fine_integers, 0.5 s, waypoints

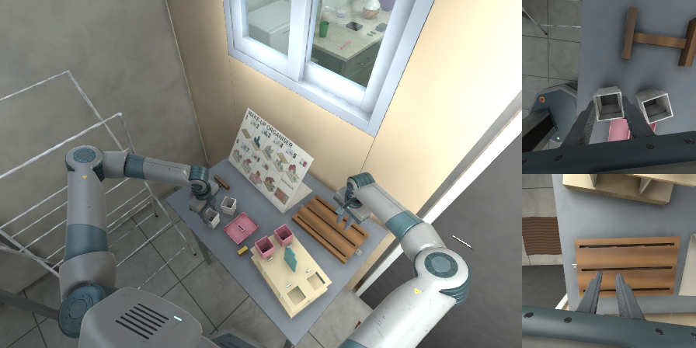R 704 -238 119, 1 0 -100, 52 86 0, 27. L 536 272 74, 0 -1 -100, 99 -10 0, 51. Base. Camera 111 -179 1088, 55 27 -79, 43 -90 -2
70371,-23755,11914,8378,30209,5,2740,53620,27237,7423,23282,21038,-62,5084,0,0,0

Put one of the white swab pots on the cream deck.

70350,-23814,11897,8378,30206,5,2740,44919,13048,18034,24923,19064,-76,4094,-4,3,-1
